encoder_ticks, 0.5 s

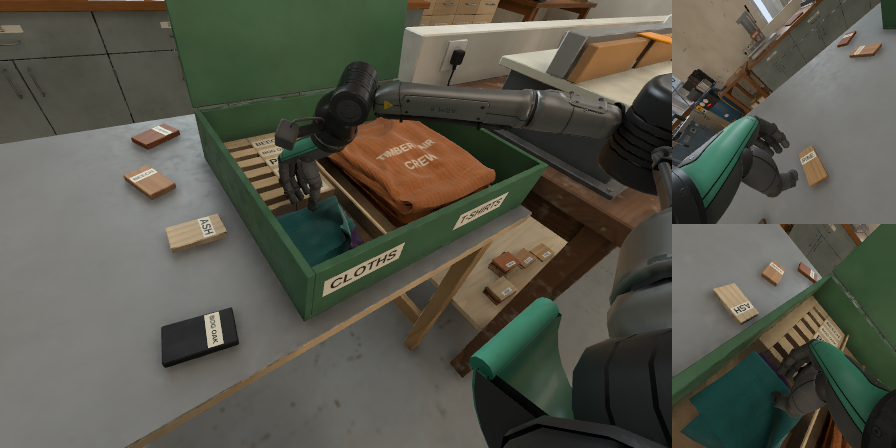R joints 118 72 -111 113 -101 60 -148, 510 -270 874, -18 -4 -98, 96 22 -19, 26, tips 15 26 124, 21 67 126, 4 68 125, -13 68 122, -28 70 109. L joints 46 118 -31 138 78 -42 47, 439 331 980, 14 0 -99, -99 1 -14, 35, tips 15 -22 124, 21 -72 125, 4 -71 125, -13 -72 122, -28 -74 109. Torso joints 189. Base. Head -35 36. Camera 155 -50 1237, 54 -46 -71, -56 -82 11
3387,2863,781,3337,898,2728,362,26,15,26,124,21,67,126,4,68,125,-13,68,122,-28,70,109,2568,3387,1697,3616,2940,1570,2582,35,15,-22,124,21,-72,125,4,-71,125,-13,-72,122,-28,-74,109,189,0,0,2048,1651,2458

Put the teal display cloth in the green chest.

3423,2938,815,3418,860,2763,425,26,15,26,124,21,68,126,4,68,125,-13,68,122,-27,70,109,2568,3388,1697,3617,2940,1570,2582,35,15,-22,124,21,-72,125,4,-70,125,-12,-72,121,-28,-74,109,189,0,0,2048,1652,2458
